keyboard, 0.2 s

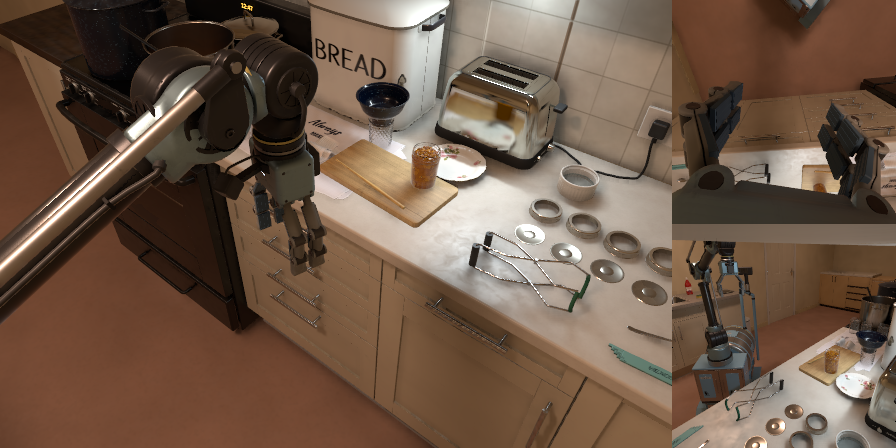R -76 542 557, 0 100 -1, -51 1 86, 96. Camera 858, -1 68 73, 100 2 0

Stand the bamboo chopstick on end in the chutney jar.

> d18 f8 w43 q7 x5
